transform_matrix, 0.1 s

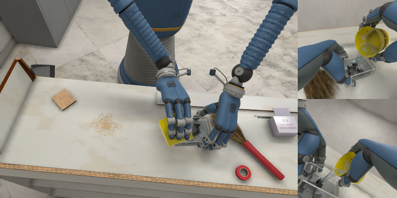R 906 215 141, 75 18 -63, 61 17 77, 115, tips 26 -3 198, 37 138 200, 7 137 199, -22 135 194. L 854 326 39, 16 -43 -89, -98 -19 -9, 115, tips 26 -1 199, 37 -142 200, 7 -141 199, -22 -140 193. Camera 1263 98 936, -52 -3 -86, -14 99 5
right matrix: -0.253 0.609 0.752 0.906 0.967 0.174 0.185 0.215 -0.018 0.774 -0.633 0.141; gripper: 0.115; thumb: 0.026 -0.003 0.198; index: 0.037 0.138 0.200; middle: 0.007 0.137 0.199; ring: -0.022 0.135 0.194
left matrix: 0.134 -0.978 0.163 0.854 -0.882 -0.193 -0.430 0.326 0.452 -0.086 -0.888 0.039; gripper: 0.115; thumb: 0.026 -0.001 0.199; index: 0.037 -0.142 0.200; middle: 0.007 -0.141 0.199; ring: -0.022 -0.140 0.193

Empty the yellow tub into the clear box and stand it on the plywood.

right matrix: -0.259 0.573 0.777 0.903 0.961 0.233 0.149 0.221 -0.095 0.786 -0.611 0.143; gripper: 0.100; thumb: 0.026 0.017 0.201; index: 0.037 0.124 0.200; middle: 0.007 0.129 0.198; ring: -0.022 0.131 0.194
left matrix: 0.134 -0.977 0.164 0.854 -0.882 -0.194 -0.430 0.326 0.452 -0.087 -0.888 0.039; gripper: 0.100; thumb: 0.025 -0.023 0.200; index: 0.037 -0.130 0.200; middle: 0.007 -0.134 0.199; ring: -0.022 -0.136 0.193
